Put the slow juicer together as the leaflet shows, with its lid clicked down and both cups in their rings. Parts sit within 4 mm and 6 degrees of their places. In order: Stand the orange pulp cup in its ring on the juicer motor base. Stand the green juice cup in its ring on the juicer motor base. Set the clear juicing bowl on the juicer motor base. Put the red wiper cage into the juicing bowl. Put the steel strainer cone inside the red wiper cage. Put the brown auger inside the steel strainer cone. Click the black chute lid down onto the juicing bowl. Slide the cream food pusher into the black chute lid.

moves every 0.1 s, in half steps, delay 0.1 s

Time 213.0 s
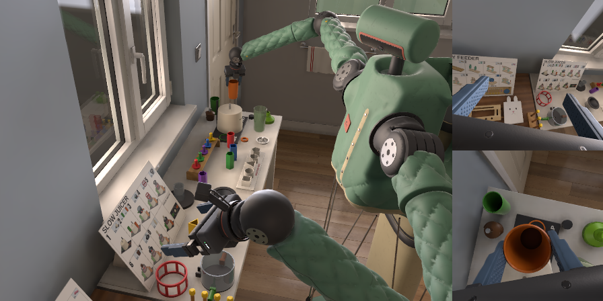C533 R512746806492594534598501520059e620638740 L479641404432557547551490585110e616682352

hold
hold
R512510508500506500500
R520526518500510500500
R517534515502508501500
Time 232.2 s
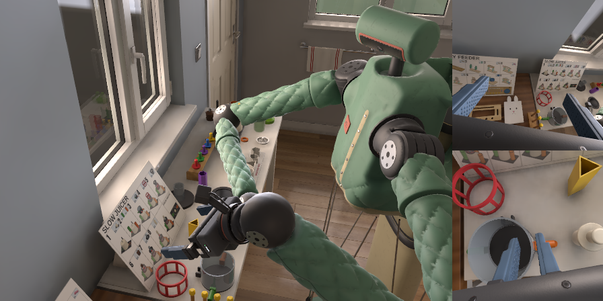C533 R494773522451587507513500599024e504709643 L479641403432557547551490585110e616682352

hold
hold
R501518503
R498540504
R498552504
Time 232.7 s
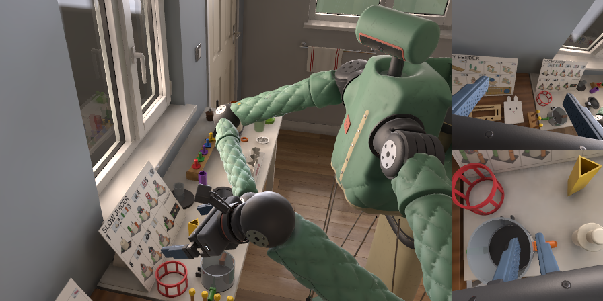C533 R494774523451587507513500599024e505709643 L479641403432557547551490585110e616682352

R498550504
R500548504e506518492
R500542504e504514491
R499524502
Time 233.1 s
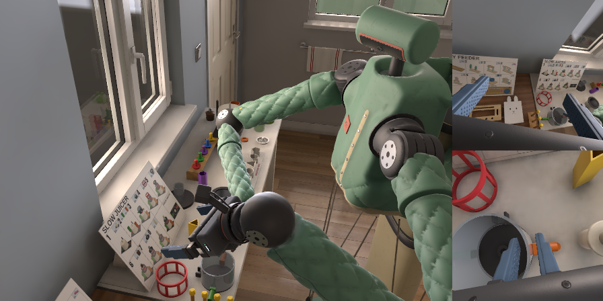C533 R493786523451587507514500599024e507714643 L479641403432557547551490585110e616682352

hold
hold
R504496502500500500476
hold
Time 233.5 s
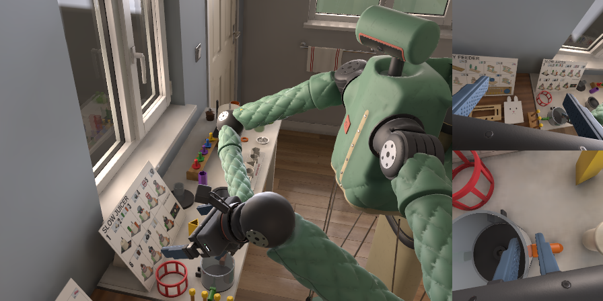C533 R493789523451587507514500599024e508715642 L479641403432557547551490585110e616682352

hold
hold
hold
hold
